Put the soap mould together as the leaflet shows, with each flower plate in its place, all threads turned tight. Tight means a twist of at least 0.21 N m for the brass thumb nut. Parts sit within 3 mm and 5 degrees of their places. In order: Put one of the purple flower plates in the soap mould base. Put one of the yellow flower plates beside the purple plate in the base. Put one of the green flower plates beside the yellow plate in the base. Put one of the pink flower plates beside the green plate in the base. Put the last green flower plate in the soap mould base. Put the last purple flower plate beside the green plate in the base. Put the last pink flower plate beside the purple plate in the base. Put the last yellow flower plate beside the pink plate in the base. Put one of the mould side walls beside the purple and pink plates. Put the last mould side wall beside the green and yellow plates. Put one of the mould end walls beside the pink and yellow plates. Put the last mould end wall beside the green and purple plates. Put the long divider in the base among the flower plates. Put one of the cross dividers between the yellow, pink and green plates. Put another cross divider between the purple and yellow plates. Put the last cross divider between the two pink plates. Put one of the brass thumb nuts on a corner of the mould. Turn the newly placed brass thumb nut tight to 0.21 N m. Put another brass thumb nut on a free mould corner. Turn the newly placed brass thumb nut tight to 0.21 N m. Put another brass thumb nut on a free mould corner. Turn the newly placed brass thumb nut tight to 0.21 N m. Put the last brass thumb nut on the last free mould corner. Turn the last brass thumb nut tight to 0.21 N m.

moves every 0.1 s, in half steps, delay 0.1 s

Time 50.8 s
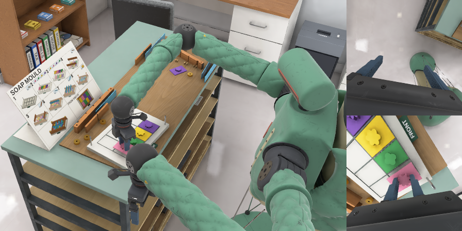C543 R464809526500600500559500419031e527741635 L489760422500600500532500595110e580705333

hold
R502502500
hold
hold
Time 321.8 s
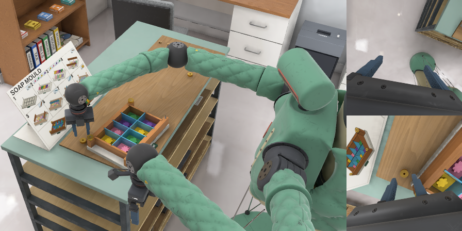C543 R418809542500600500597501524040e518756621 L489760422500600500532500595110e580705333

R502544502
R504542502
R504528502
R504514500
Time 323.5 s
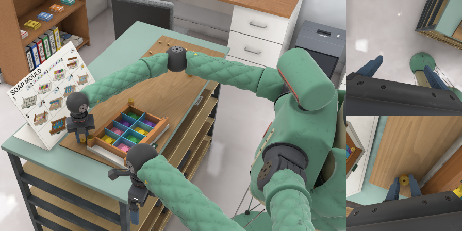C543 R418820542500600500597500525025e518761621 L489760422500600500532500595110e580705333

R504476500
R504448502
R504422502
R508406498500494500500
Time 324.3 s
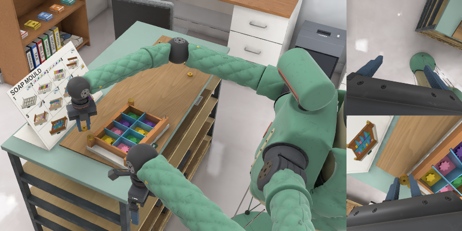C543 R423798539499600500590501544025e519751622 L489760422500600500532500595110e580705333

R583492448500410500500
R587496446500408500500
R589496446500406498500
R587498446502408498500
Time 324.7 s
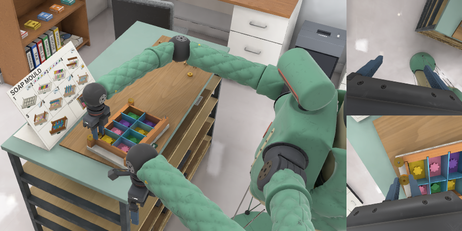C543 R440797528499600500545501589025e521751626 L489760422500600500532500595110e580705333

R587500444500408500500
R589498442500406500500e493504486
R587496446500408500500
R574496453500420498500
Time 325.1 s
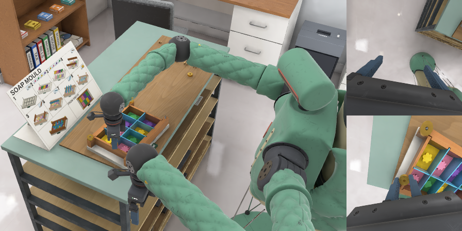C543 R458797516499600500481500598025e521751626 L489760422500600500532500595110e580705333

R564498461500432498500
R539500478500458500500
R521502489500480500500
R508510498500494500500
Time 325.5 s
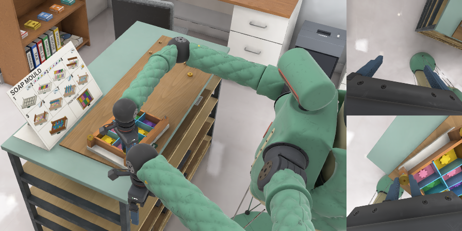C543 R468797509499600500443500582025e520752624 L489760422500600500532500595110e579705333

R504514500
R502510502
hold
hold
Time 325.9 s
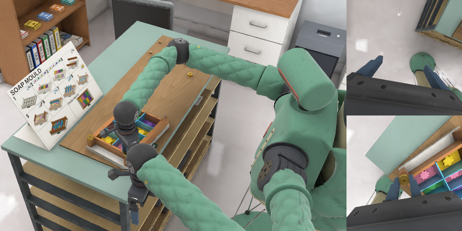C543 R469800509500600500442500581025e520753624 L489760422500600500532500595110e580705333

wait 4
R502498500
R504500498
R504502498
hold
R502502500
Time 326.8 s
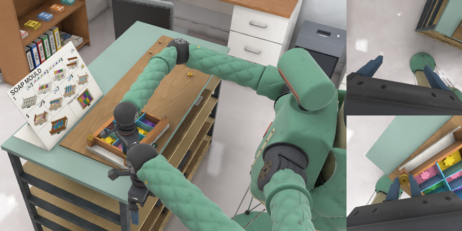C543 R469800509499600500442500581025e520753624 L489760422500600500532500595110e580705333

R502504500
R502506502
R502508502
R502510502
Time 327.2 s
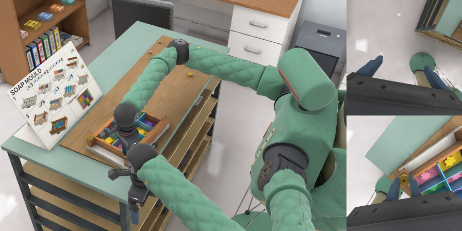C543 R469802509499600500442500581025e520754624 L489760422500600500532500595110e580705333

R502508500
R504504500
hold
hold
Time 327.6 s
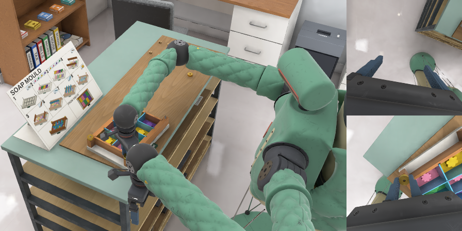C543 R468804509499600500442500581025e520755624 L489760422500600500532500595110e580705333

R504500502498544500500
R504500502498588500500
R504500502498610500500
R504500500498612500500
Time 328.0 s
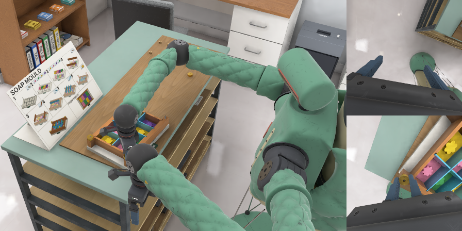C543 R468804509499600500476500597025e520755624 L489760422500600500532500595110e580705333

R504500500498616500500
R504500500498614500500e496498492
R504500502498614500500
R504500502498614500500
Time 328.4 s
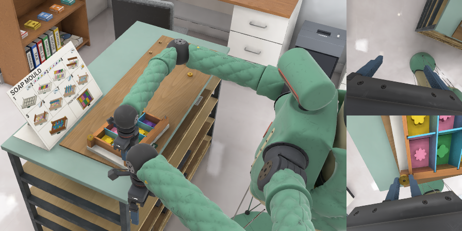C543 R468804508499600500554500584025e520754624 L489760422500600500532500595110e580705333

R504500502498614500500
R504500502498612500500
R504500502498614500500e498494494
R504500502498614500500
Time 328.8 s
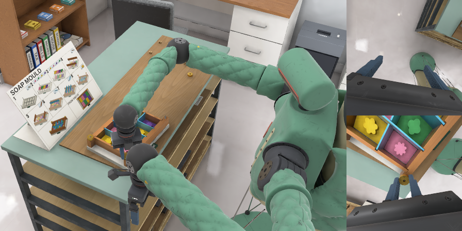C543 R468804508500600500598500519025e520753624 L489760422500600500532500595110e580705333

R504500502498612500500
R504500502498612500500
R504500502498616500500
R504500502500614500500
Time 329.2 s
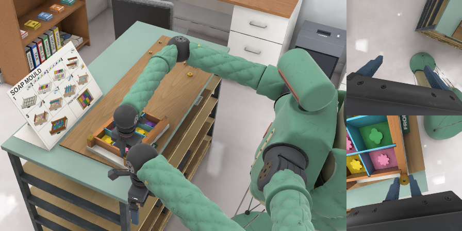C543 R468804508499600499583500444025e520750624 L489760422500600500532500595110e580705333

R504500502500616500500
R504500502498616500500
R504500502498618500500
R504500502498620500500
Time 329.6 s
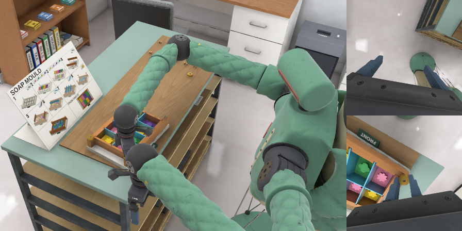C543 R468804508499600500515500401025e520748624 L489760422500600500532500595110e580705333

R504500502498618498500e496488490
R504498502498618500500
R504498500498620500500
R504498502498622500500
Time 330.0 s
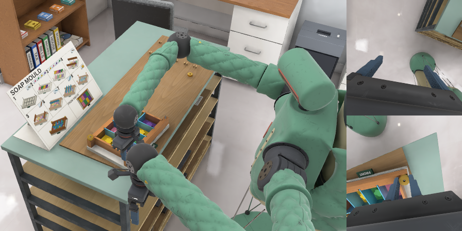C543 R468804509499600500437500422025e521745624 L489760422500600500532500595110e580705333

R504498500498616500500
R504498502498598500500
R504498500498580500510
R504498500498558500500
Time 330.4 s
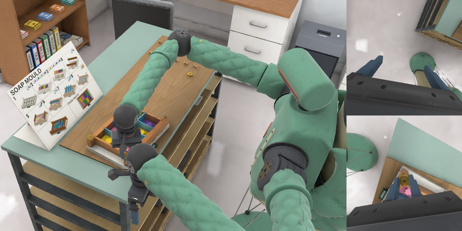C543 R468804509499600500401499487025e521742624 L489760422500600500532500595110e580705333

R504498500500536500500
R504498502500516500500
hold
R502498502
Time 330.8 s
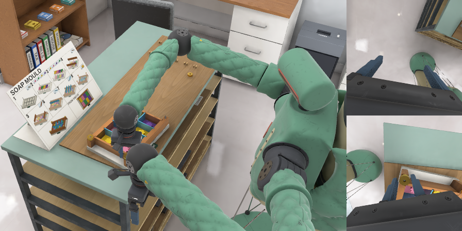C543 R469804509500600500400500510035e521741624 L489760422500600500532500595110e580705333

hold
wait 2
R502496500500456500500
R502496500500410500500
R502498502500388500500
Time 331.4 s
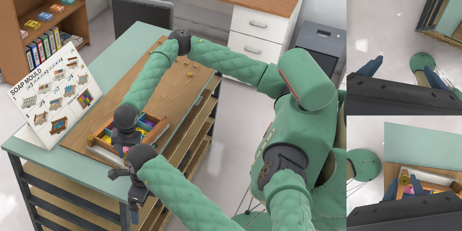C543 R469804509500600500400500499035e521742624 L489760422500600500532500595110e580705333

R502498502500386502500
R504498500500388502500
R504496500502386500500
R502496502502388500500
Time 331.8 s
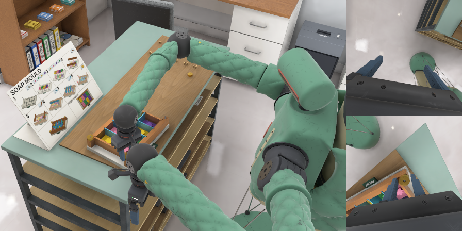C543 R469804509499600499431499427035e521746624 L489760422500600500532500595110e580705333

R502496500500388500500
R502498500500386500500
R502498502500388502500
R502498502500386502500
